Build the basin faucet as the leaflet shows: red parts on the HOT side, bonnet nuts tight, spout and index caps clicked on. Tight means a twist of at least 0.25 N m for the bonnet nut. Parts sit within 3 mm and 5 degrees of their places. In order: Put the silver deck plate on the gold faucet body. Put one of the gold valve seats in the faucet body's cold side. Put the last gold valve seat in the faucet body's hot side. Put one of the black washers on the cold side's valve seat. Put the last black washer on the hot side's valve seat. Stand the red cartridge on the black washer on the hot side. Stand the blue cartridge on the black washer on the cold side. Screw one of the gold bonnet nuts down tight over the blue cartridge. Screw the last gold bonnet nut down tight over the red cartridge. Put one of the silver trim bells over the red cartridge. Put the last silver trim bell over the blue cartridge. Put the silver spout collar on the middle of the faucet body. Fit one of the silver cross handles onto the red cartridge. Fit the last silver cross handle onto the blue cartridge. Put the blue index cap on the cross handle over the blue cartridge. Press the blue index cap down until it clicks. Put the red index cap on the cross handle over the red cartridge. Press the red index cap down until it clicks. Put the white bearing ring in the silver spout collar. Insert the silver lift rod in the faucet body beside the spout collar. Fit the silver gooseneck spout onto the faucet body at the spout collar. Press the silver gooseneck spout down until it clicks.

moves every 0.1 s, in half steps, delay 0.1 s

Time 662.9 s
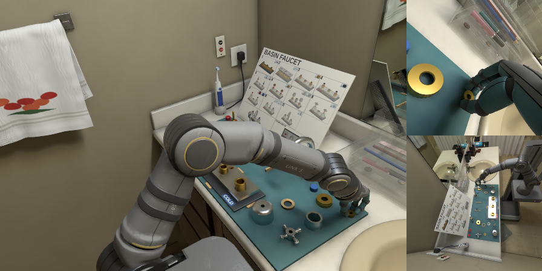C533 R579654383500600500592500540016t513524605i520552606m505553605e490570352

Rt500502499i500499499m500499499
Rt500508498i500498499m500497499
Rt501513497i499497498m500496498
R491488505500498500500t501509498i499497499
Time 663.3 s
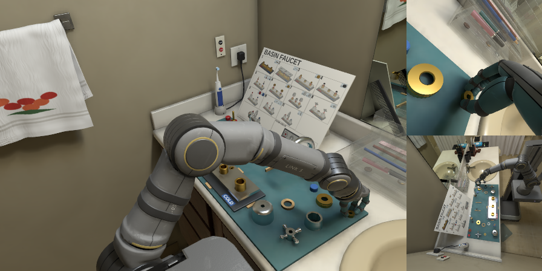C533 R579654383500600500592500540013t513526604i520551605m505552605e490570352

R475466509500494500500i499496499
R446450513500490500500m500495498
R407446513500484500500t500507498
R375454512500478500500m500496499
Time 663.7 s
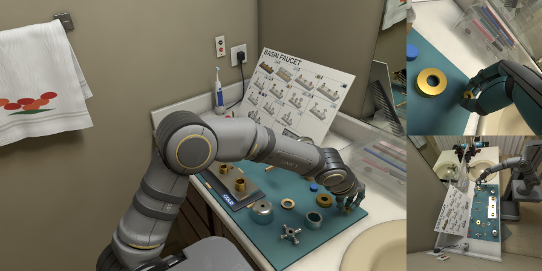C533 R575650384500600500590500543013t513526604i520551605m505552605e487568351

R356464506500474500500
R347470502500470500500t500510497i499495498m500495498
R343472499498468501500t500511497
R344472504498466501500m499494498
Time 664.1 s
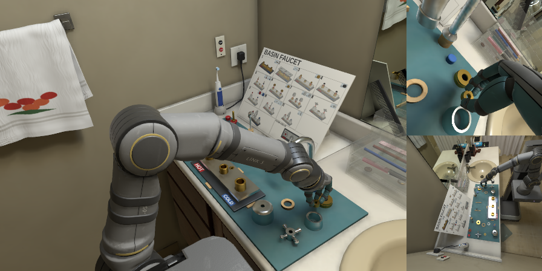C533 R554644385500600501584499555012t513526604i520550605m506551605e472560342

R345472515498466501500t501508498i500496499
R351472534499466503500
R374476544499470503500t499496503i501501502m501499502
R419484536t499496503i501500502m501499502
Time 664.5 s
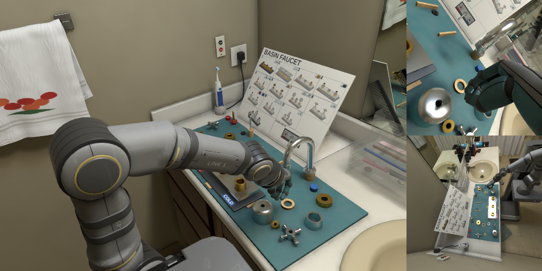C533 R529639388500600500571500570000t513536602i520546604m505546604e456556326

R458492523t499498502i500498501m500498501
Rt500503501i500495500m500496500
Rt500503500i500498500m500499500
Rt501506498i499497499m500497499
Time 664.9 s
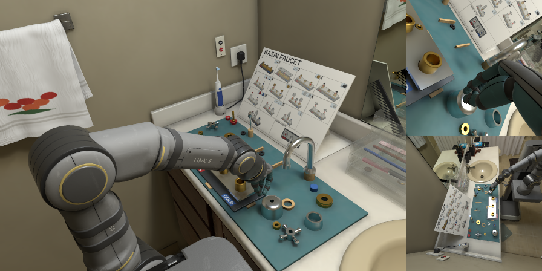C533 R523638390500600500568500573000t513534605i520543606m505543605e454556325

Rt501510496i498495498m499495498
R506492490500506500500t501505498i499498499m500498499
R515482474500512500500t500494500i501507500m500508500
R530494450500526500500t500484501i502515501m500517501
R543522427499536498500t500483501i501515501m500517501
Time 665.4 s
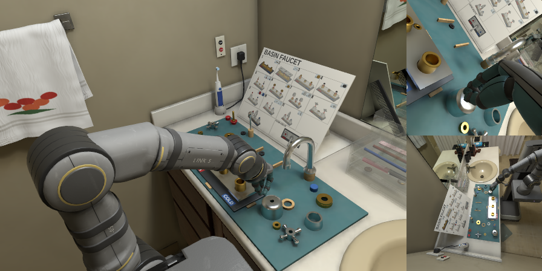C533 R524637389499600500570500572000t513535604i520544605m505544605e453556324

R542548430499540498500i500512500m500511500
R532562445499534498500
R517552468500524500500
R506534486
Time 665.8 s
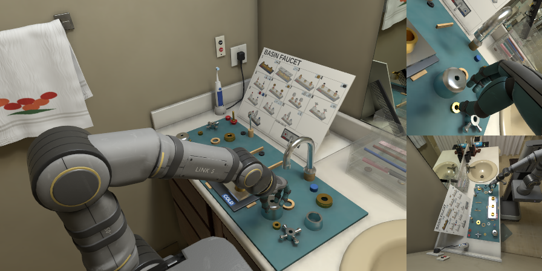C533 R530642379500600500582500557028t513519605i521560606m505560605e453556325

R503516496
hold
hold
hold
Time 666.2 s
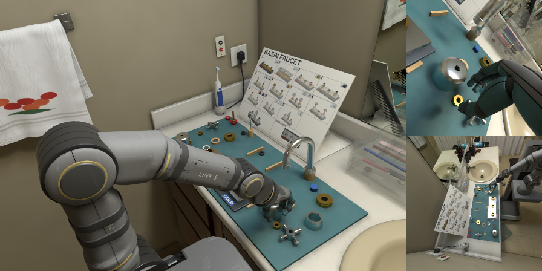C533 R531646377500600500585500553030t513519605i520561605m505561605e454556327

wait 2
R500500500
R502500499
hold
R501500502
hold
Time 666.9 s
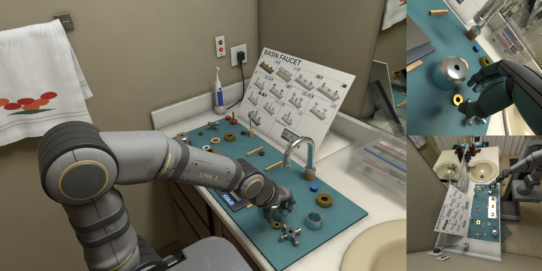C533 R531646377500600500585500553030t513519605i520561605m505561605e454556327

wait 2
R501512502
R501522502500502500500
R501532502
R500536500500504500500
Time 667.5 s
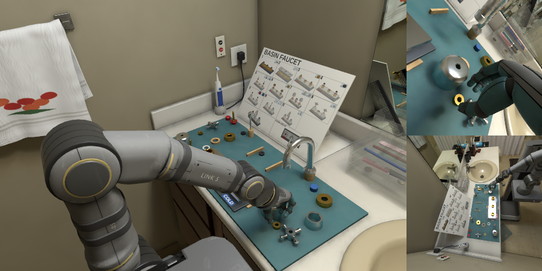C533 R531648377500600500585500552030t513519605i520561605m505561605e455556328

R501534502
R500530500
R498522501
R498512501
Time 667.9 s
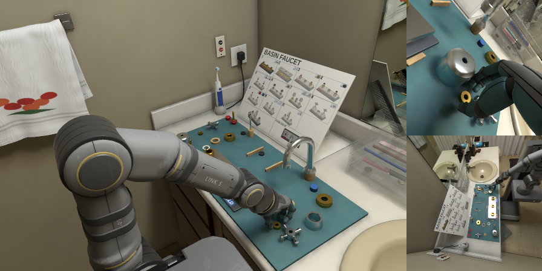C533 R532653377500600500586500551030t513519605i520561605m505561605e458556330

hold
hold
hold
Rt500504500i500497500m500498500
Rt500507500i500494500m500495500
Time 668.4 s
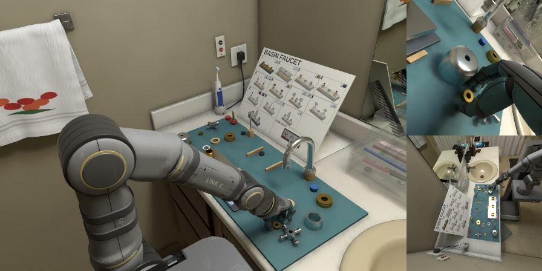C533 R531654377500600500586500551030t513519605i520561605m505561605e459556331

hold
Rt500505500i499494500m500495500
Rt500505500i499494500m500495500
Rt500505500i500494500m500495500
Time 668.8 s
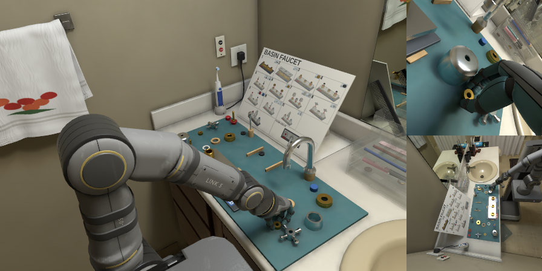C533 R531654377500600500586500551017t513525605i520554606m505555605e459556331

Rt500501499i500499499m500495500
Rt500505498i500497499m500499499
Rt501510497i499496499m500498499
Rt501512497i499495499
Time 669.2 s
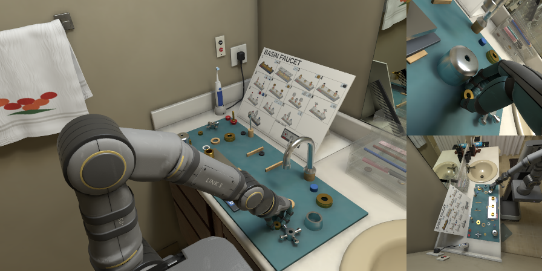C533 R531654377500600500586500551014t513526605i520552606m505552605e459556331

R501494502t501510497m500497498
R499468503499496498500i499494498m500496498
R498436505499492498500
R492400511500484500500
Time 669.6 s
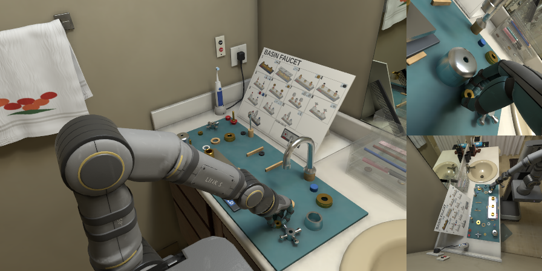C533 R531652377500600500586500552013t513527604i520552606m506553605e459556330

R484376522500476500500
R470374545500470500500
R455388569500466500500t501510497
R440430595498466501500t502511497i498494498m499495498
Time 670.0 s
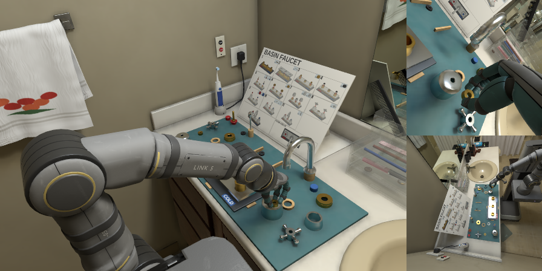C533 R529635381500600500579499562012t513527604i521552606m506553605e451557323

R429474613499464503500t502512497i498493498
R423514620499466503500
R426542616501470502500t502512496m500495498
R441556593502476499500
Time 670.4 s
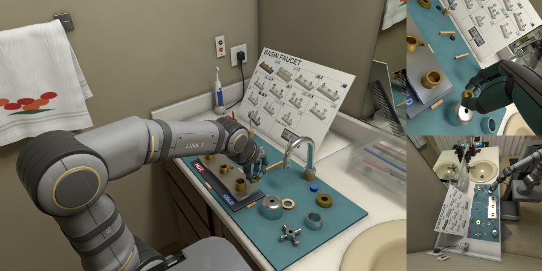C533 R519630397500600499566501575012t513528605i520552606m505552605e451557323

R457560564502482499500i499492497
R476546535
hold
hold
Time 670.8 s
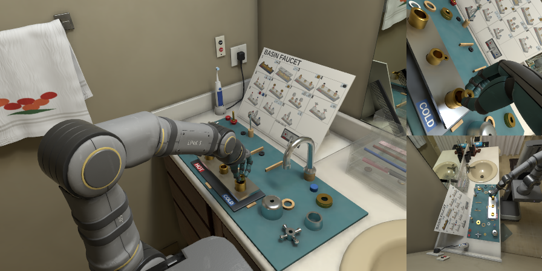C533 R512639407500600500559500581012t513528604i520552605m505552605e456556329

hold
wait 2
R498500501
R497502499
R497504499
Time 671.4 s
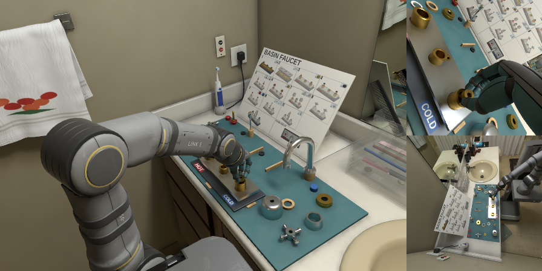C533 R512639408500600500558500581012t513528604i520552605m505552605e456556330

R497506499
R498506501
R498506501
hold
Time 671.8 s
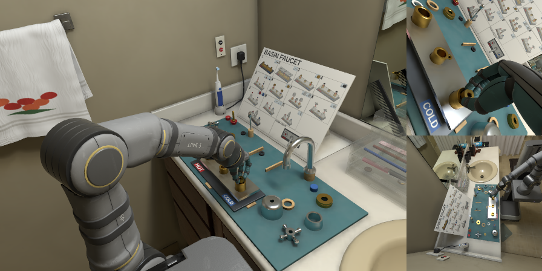C533 R512640407500600500558500581012t513528604i520552605m505552605e456556330

hold
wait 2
Rt500506498i499496499m500498499
Rt500501500i500499500m500499500
Rt500499500i500501500m500501500
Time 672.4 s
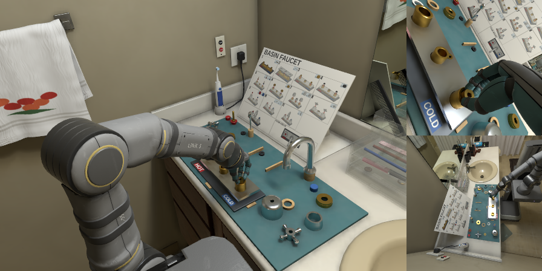C533 R511641407500600500558500581012t513527604i520552605m505552605e456556330

Rt500499500i500502500m500502500
Rt500499500i500503500m500503500
Rt500498500i500503500m500503500
hold
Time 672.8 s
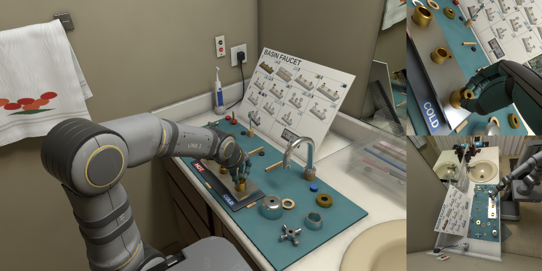C533 R511641407500600500558500581017t513525605i520554606m505554605e456556330

Rt500498500
hold
hold
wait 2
R493478517500498500500t500495500i500505500m501504500
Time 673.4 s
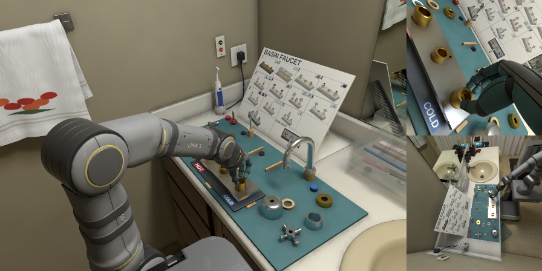C533 R511641407500600500558500581021t512523605i520556606m505556605e456556330

R487458539500494500500
R473454578502490499500
R462466611502486499500
R454484635504484498500
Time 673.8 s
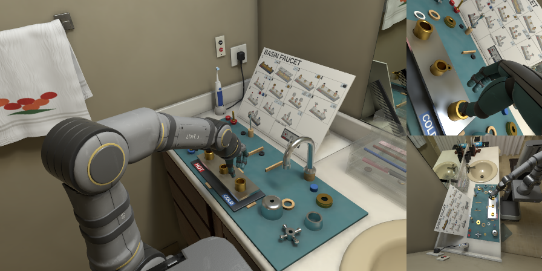C533 R509635416500600501555499583030t512518605i520561606m506560605e457556332

R449498647504480500500
R447508651506478499500
R445512652506478499500
R446514653505478497500e537536600
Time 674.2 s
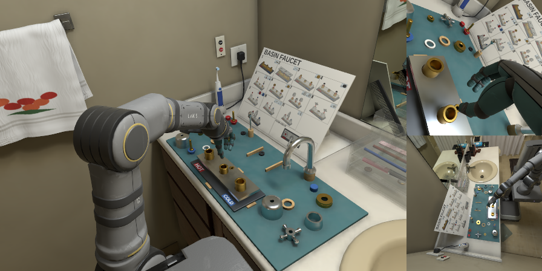C533 R502635435501600502547498588030t512518605i520561606m506560605e462558342

R446514653505476497500
R446514653505476497500
R446514653506476499500
R445516652506476499500
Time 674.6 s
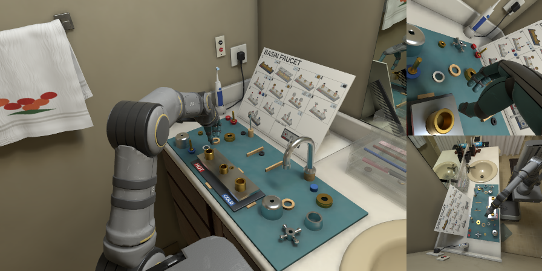C533 R493637462501600504535495594030t512518605i520561606m506560605e468566362

R447518651505478497500
R448524650505480497500
R451530642505482497500
R461542614504484498500
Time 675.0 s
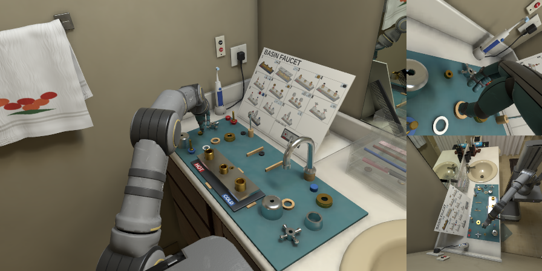C533 R486640482501600506525494597030t512518605i520561606m506560605e469576375

R471548581504488498500
R484540547
hold
hold
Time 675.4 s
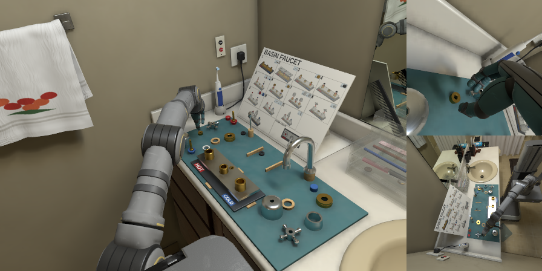C533 R481646495502600507519492598030t512518605i520561606m506560605e469593387

hold
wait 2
R498510501
R497520504
R497530504
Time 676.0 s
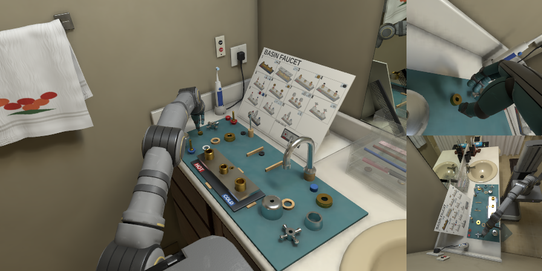C533 R481647495502600508519492598030t512518605i520561606m506560605e469594388

R497534504
R498532501
R498528501
R500520500
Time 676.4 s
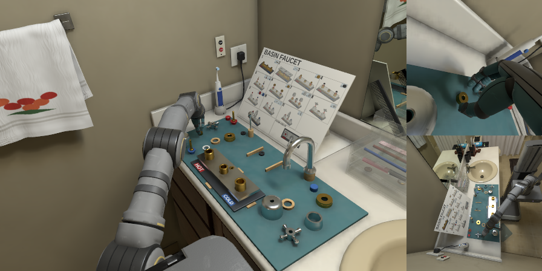C533 R481652496502600508519492598030t512518605i520561606m506560605e468596389

hold
hold
hold
hold
hold
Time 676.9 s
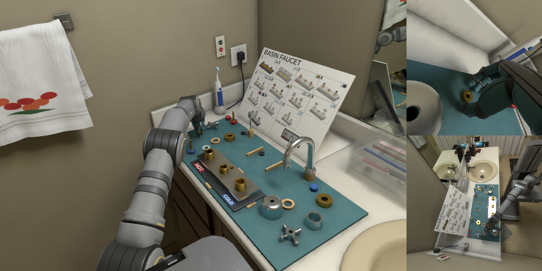C533 R481654496502600508519492598030t513518605i520561606m506560605e468597389

Rt500506500i500494500m500496500
hold
Rt500506500i499494500m500495501
Rt500506500i499493500m500495501
Rt500506500i500494500m500495500
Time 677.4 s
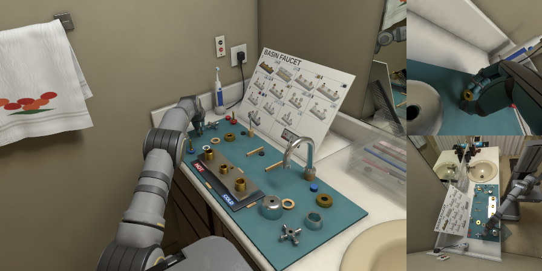C533 R481654496502600508519492598021t513522605i520555606m506556606e468597389

Rt500506499i500493499m500494499
Rt500502499i500498499m500494499
Rm500494500
Rt501507498i499496499m499499499
